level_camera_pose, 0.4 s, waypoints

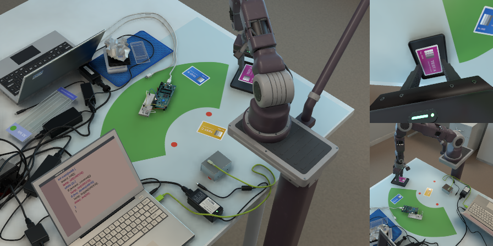R 260 1414 1505, 9 98 20, -93 0 38, 54. Camera 1458, 2 75 66, 100 -3 0
R565854626509598520407500538054

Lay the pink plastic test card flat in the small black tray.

R565854627509597521408500539052
